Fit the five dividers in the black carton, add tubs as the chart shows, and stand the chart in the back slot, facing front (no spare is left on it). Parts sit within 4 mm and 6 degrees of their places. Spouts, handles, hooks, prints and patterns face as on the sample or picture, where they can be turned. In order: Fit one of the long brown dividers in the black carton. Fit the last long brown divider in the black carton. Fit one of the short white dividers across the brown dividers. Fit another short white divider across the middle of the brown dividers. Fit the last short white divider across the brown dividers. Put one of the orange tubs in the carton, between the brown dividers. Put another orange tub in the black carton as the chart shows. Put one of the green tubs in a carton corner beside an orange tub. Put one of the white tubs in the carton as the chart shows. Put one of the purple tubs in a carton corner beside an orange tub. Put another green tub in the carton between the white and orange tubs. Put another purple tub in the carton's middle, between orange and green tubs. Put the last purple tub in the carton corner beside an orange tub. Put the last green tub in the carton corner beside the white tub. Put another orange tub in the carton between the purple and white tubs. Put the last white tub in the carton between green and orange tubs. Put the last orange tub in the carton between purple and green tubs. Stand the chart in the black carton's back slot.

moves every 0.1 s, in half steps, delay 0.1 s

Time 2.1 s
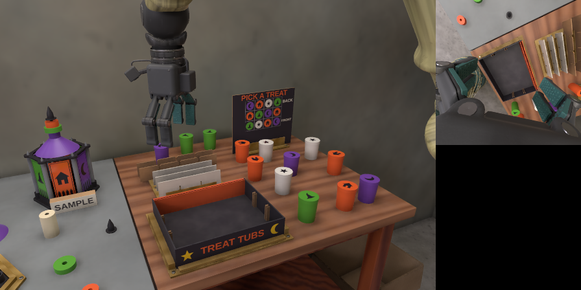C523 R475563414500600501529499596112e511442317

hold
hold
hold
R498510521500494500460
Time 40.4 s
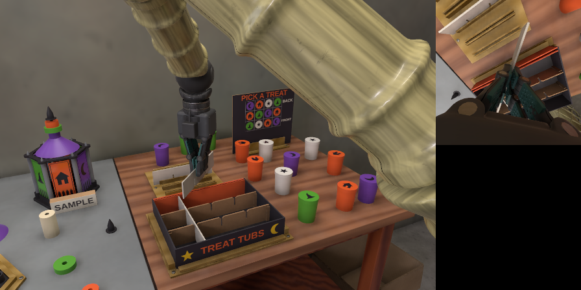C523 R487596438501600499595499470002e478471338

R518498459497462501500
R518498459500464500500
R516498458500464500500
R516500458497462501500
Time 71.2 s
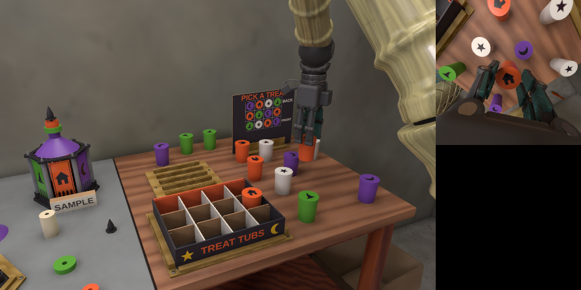C523 R556587465501600501563499577047e516454376

R411498449499536502500e421518439
R412500452499536502500e422520433
R411500454499536502500e425524429
R411498454500536500500
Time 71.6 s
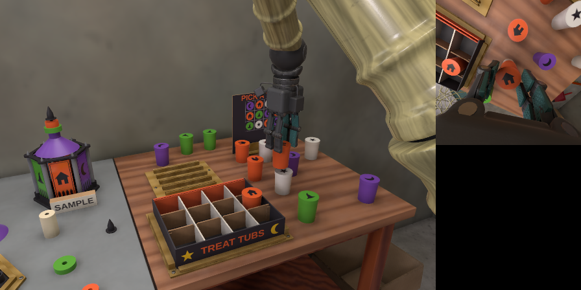C523 R536587454500600500582500557047e498459361

R410498451500536500500
R412500452499536502500e435530425
R411500454499536502500e438534424
R411498454499536502500e444536423
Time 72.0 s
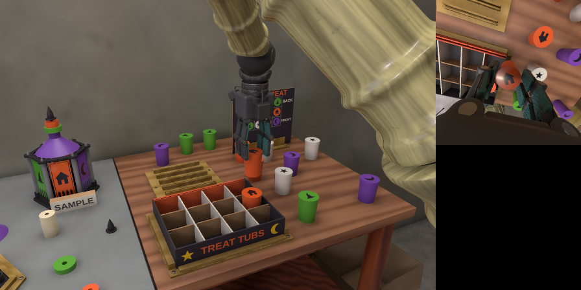C523 R516587444500600501595500532047e483467343

R411498454499536502500
R411498454500538500500
R412500455500538500500
R420502458499534502500
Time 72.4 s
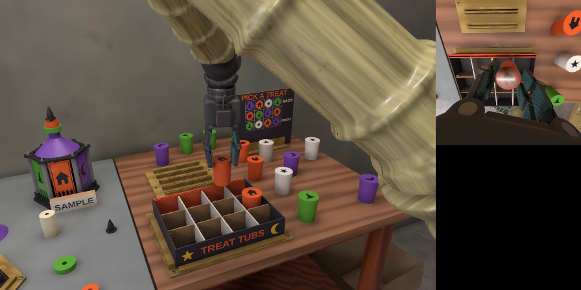C523 R496587433500600501600500503047e473475326

R433506464499530502500e496502459
R458516476499524502500e514480490
R482520490499516502500e519474511
R494514498e514482515
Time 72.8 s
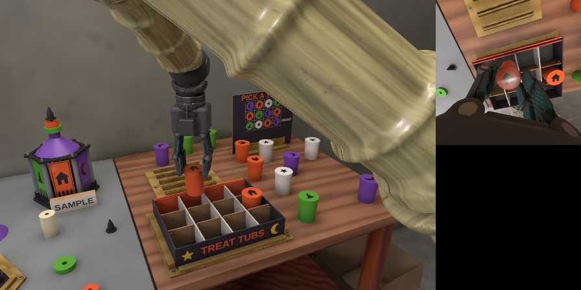C523 R483590427500600501598500482047e474474321

R500504500500502500500e505494506
hold
hold
hold
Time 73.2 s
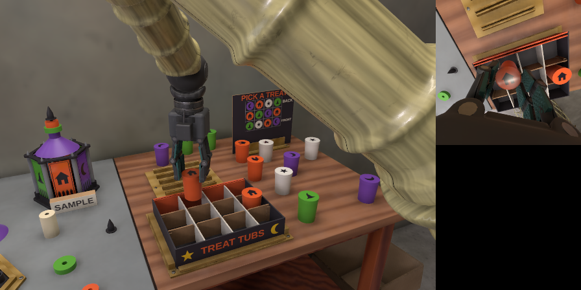C523 R483591426500600500598500480047e474473322

hold
R502516501e510488517
R502534501e518482534
R503542502e509492533
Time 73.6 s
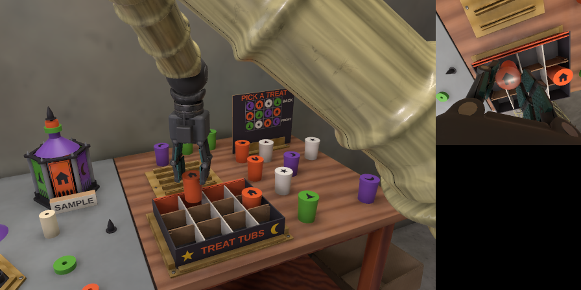C523 R483595427500600500598500480047e476471326

R502542501
R499536497
R501528498
R500520500
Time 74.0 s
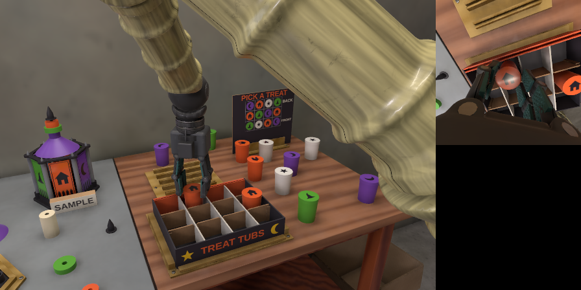C523 R483603427500600500598500480047e475473331

R500512500
R498506499
hold
hold
R500500500
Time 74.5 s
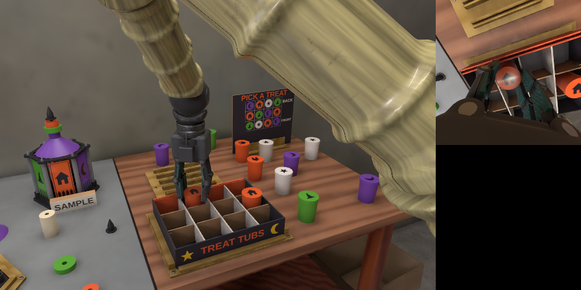C523 R483604427500600501598500480047e475473331

hold
hold
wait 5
R500500500500500500510
R500500500500500500507
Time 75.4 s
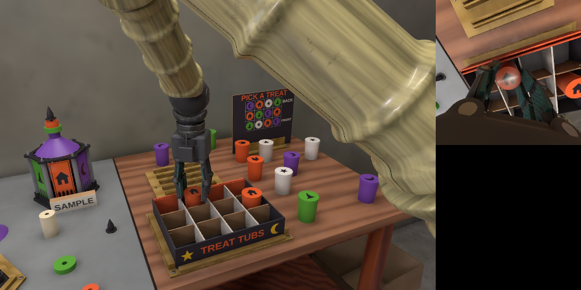C523 R483604427500600500598500480047e475473332

hold
hold
R501492498
R499472497
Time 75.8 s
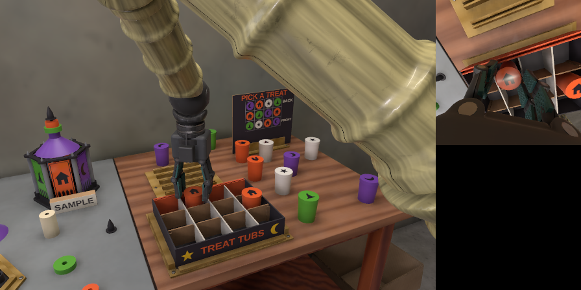C523 R483604427500600500598500480054e475473331

R499458504
R501468527
R503490553e499508540
R505502581500498500500e497518568
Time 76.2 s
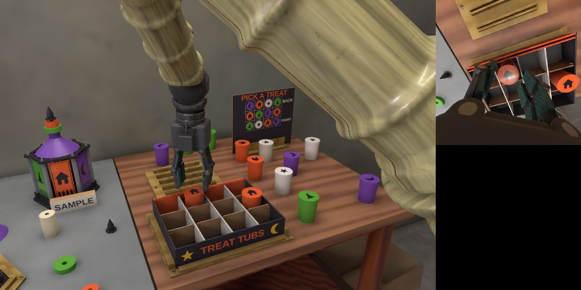C523 R483597431500600501598500480054e477472334

R506502601500498500503e502522586
R509500608500498500500e505524593
R510500610e509526590
R510500610502498501500e511528590
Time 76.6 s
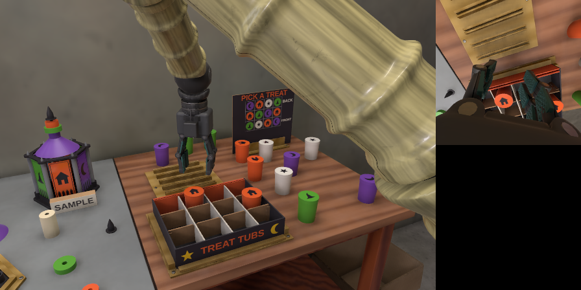C523 R485598453500600500598500482057e478477354

R508500609
R508498609
R508498609503498499500e519538586
R508500609e519542583
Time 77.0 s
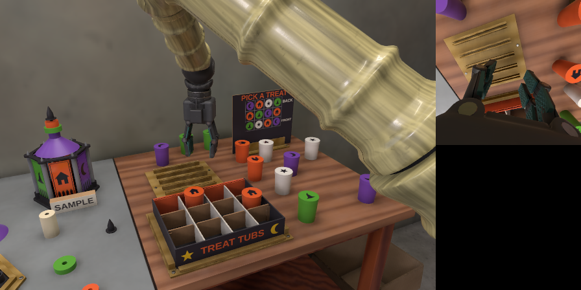C523 R487598478500600500598500483057e481485374

R507500611502498501500e524546586
R508498609e531546586
R508500609502498501500e535548584
R508500609e538554586
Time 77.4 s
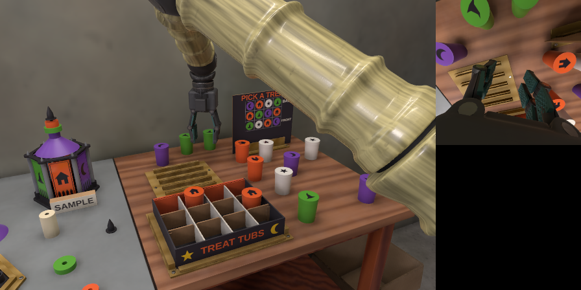C523 R489598502501600500599499484057e488496393

R507498607503498502500e542556584
R507498599e545556576
R506498584502498501500e543554568
R503498560e534540550
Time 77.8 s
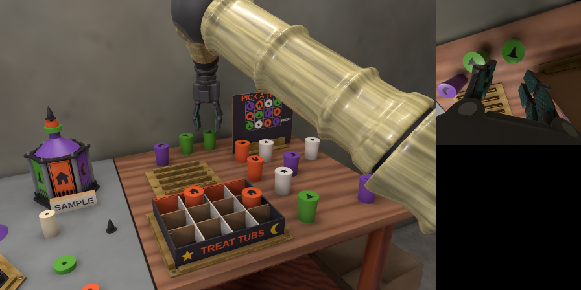C523 R491598525501600500599499485057e497508411

R501498537e523526530
R499496516
hold
hold
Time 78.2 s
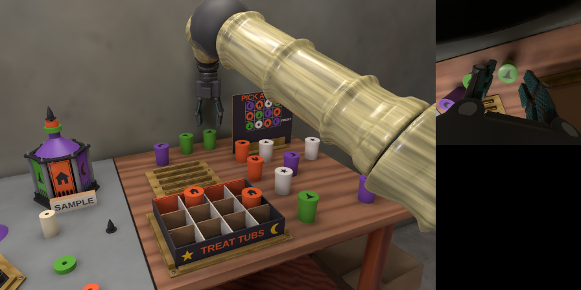C523 R491598533501600500599499486057e500512414

hold
hold
hold
R499496494
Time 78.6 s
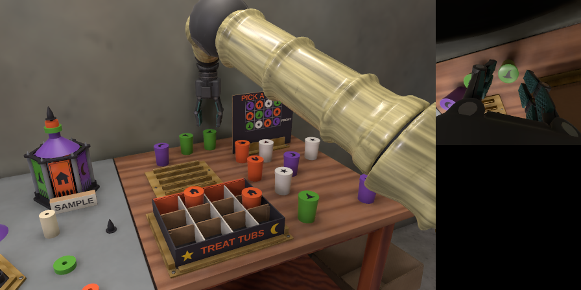C523 R491597532500600501599500486057e499510413

R499498494
R501500498
hold
hold
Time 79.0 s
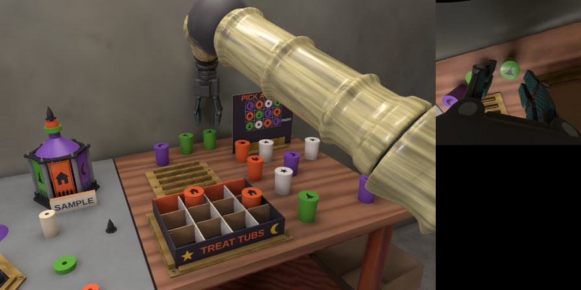C523 R490596531500600501599500486057e500511414

hold
R500514493502496501500
R501532488502494501500
R501534491
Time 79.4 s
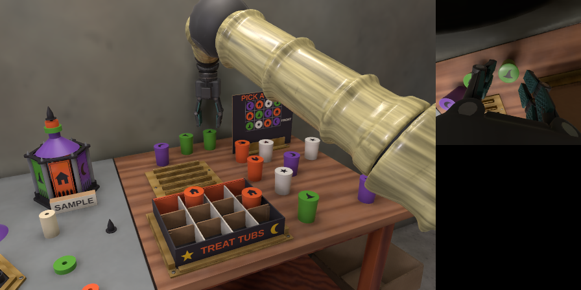C523 R491600532500600501599500488057e499511414

R499526494
R501518498
R502510501
R502504501
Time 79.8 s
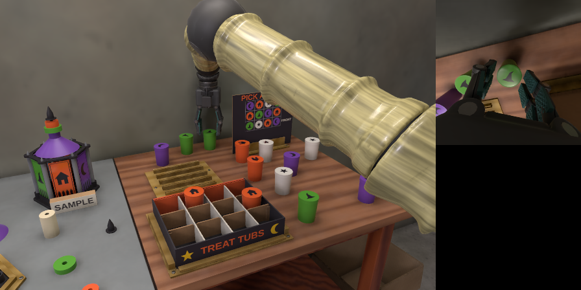C523 R491606531500600501599500488057e499514415

hold
R500500500500500500485
hold
hold
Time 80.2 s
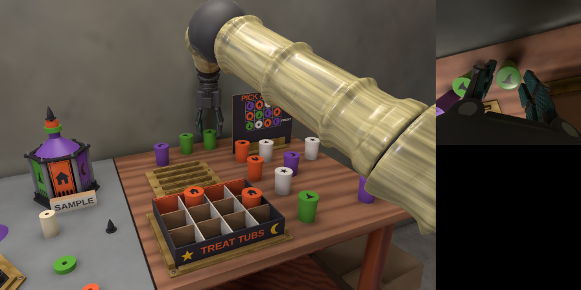C523 R491606531500600501599500488046e499514415

hold
hold
hold
R501498498
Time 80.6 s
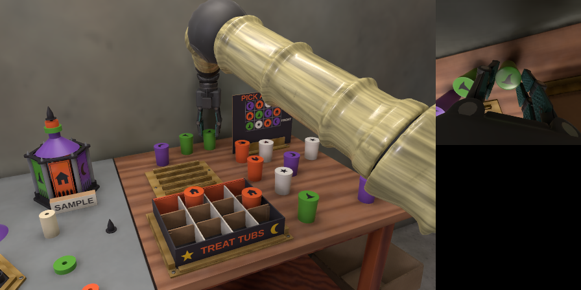C523 R491606531500600501599500489046e499514415

hold
hold
hold
hold
R500498500
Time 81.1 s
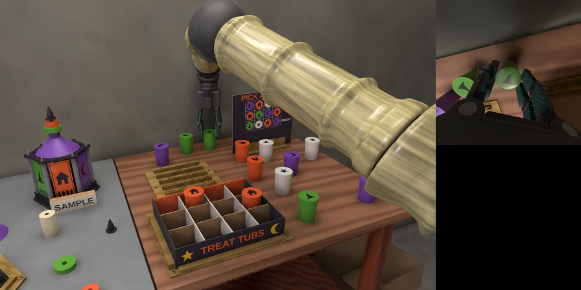C523 R491606531500600501599500488046e499514415

R502500501
hold
hold
R501476498
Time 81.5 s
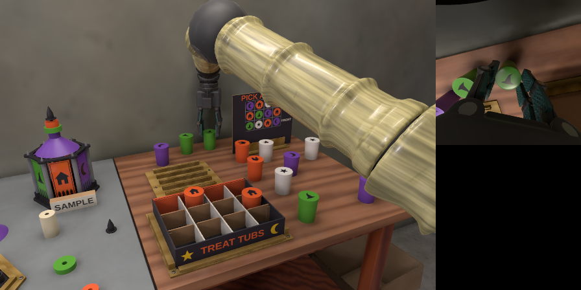C523 R491606531500600501599500489046e499514415

R501452498500496500500e500482493
R501426496500490500500
R502414487501484498500
R505426453501478498500
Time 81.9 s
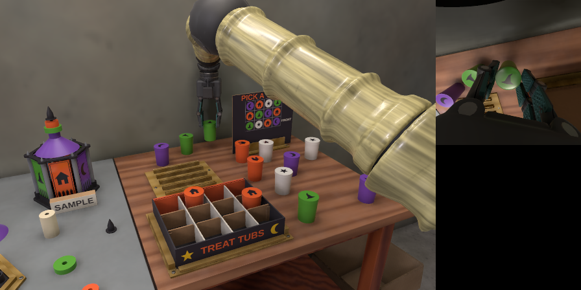C523 R492593531500600501600500496046e500506412

R511450416500476500500e477420434
R513470392500476500500
R513484385499476497500
R514494384499478497500
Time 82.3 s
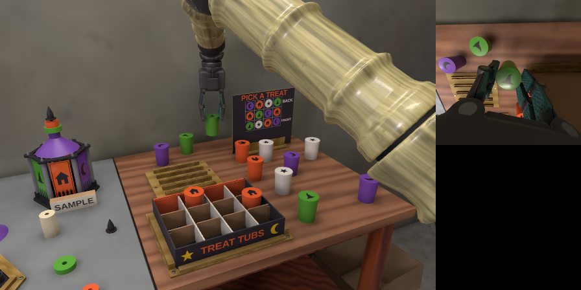C523 R495586511499600502599500514046e495487394

R515500385498480499500e489446434
R519502390498482499500e491450436
R523506399497484498500e496450435
R527510400497488498500e502450433
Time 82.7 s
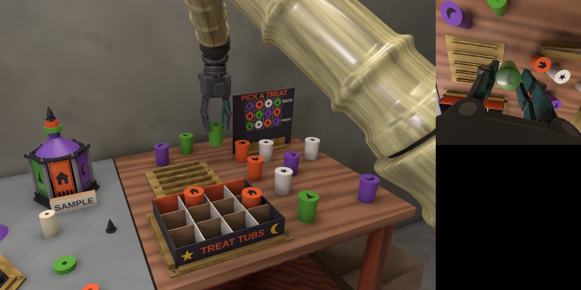C523 R499586486500600502596500528046e494473378

R527502393498492499500e502452429
R528496388e502454426
R528496391498498499500e504458430
R530500395e507460430
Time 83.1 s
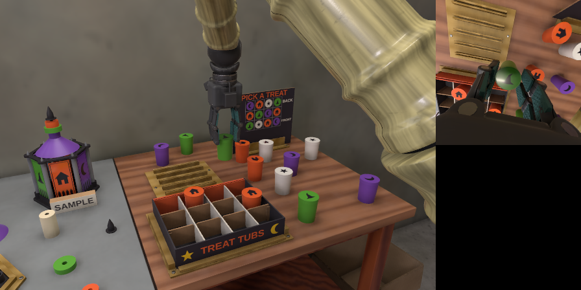C523 R505586463500600502595500532046e495462362

R531502398e507464430
R527502403e508470435
R523506416e509476448
R514516447e502490475
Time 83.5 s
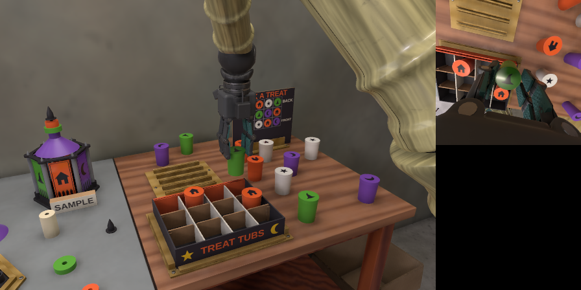C523 R511587442500600502595500532046e498455348

R506524477e497500501
R502518494e497504508
R501506498e499502504
Re500502500
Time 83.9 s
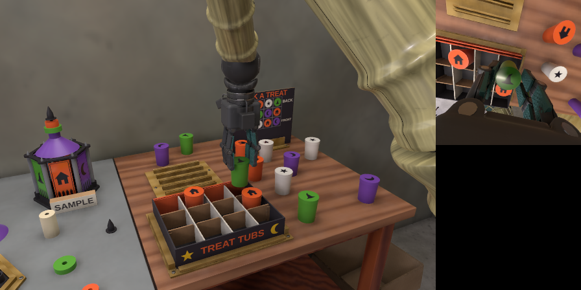C523 R512590439500600501595500532046e497455348

hold
hold
hold
R500500500
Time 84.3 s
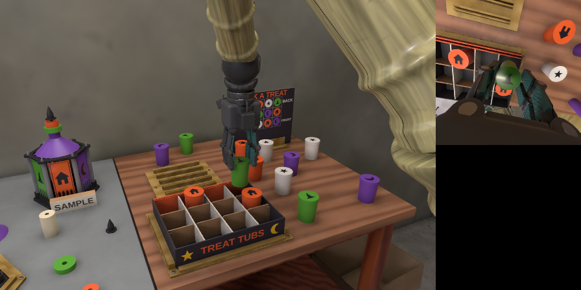C523 R512590439500600501595500532046e497455348

R499502502
hold
hold
hold
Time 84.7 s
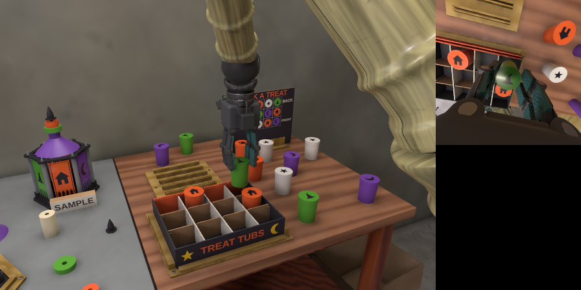C523 R512591440500600501595500532046e497456348

R502518497
R501538496
R501546498
R501542498
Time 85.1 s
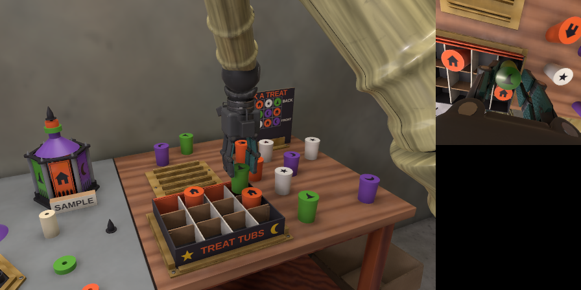C523 R512598439500600500595500532046e497457353

R501534498e493514524
R501526498
R498520499
R499512497
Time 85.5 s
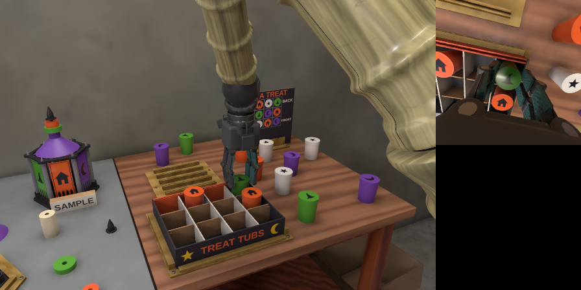C523 R512604439500600501595500532046e496460357

R501504498
hold
hold
R500500500
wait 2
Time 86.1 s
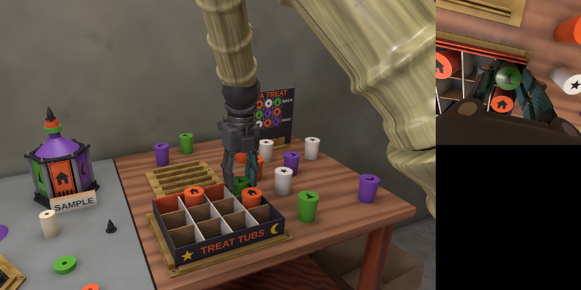C523 R512605439500600501595500532046e496460357

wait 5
R500500500500500500510
R500500500500500500508
hold
hold
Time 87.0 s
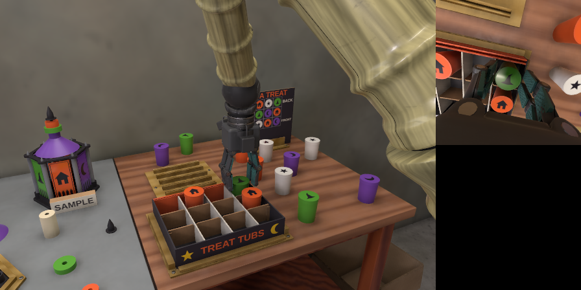C523 R512605440500600501595500532054e496460358

R499492497
R499470497
R501454503
R508466520500498500500
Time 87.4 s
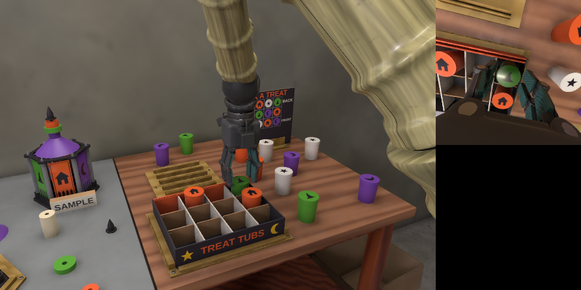C523 R512599440500600501595500532054e497458354

R518490541e506508531
R527502567498498499500e509516554
R533502583500496500503e518518570
R534498588e523520573
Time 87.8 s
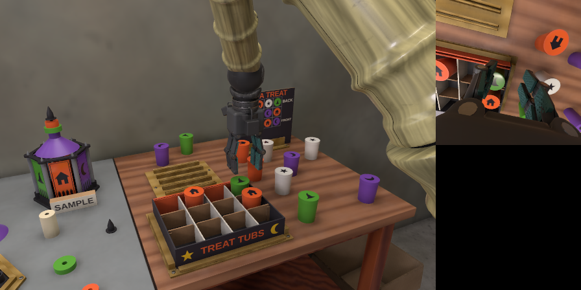C523 R517598453500600500594500534055e499460365

R537498591500496500500e523522573
R537500591e525524573
R536500592503496499500e527526571
R536500590502496501500e526528568
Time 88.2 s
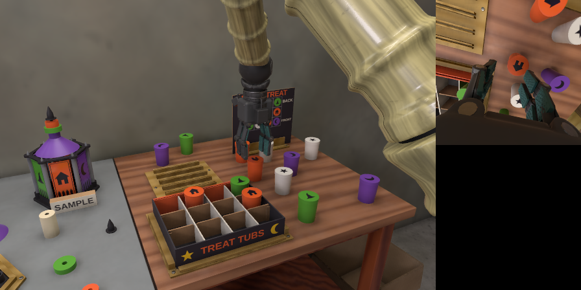C523 R525598474500600500593500537057e505466381

R536498590502496501500
R537498591503496499500
R536500590503496499500
R532500577e526534554
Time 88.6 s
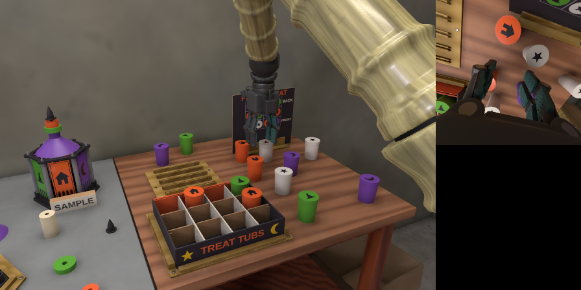C523 R534598494500600500592500540057e512472396

R527498564500498500500
R516496545
R511498527503498499500
R505498511
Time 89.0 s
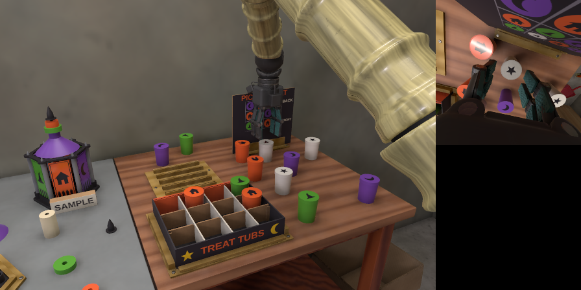C523 R538598505501600500591500541057e516478404

hold
R499496497
hold
hold
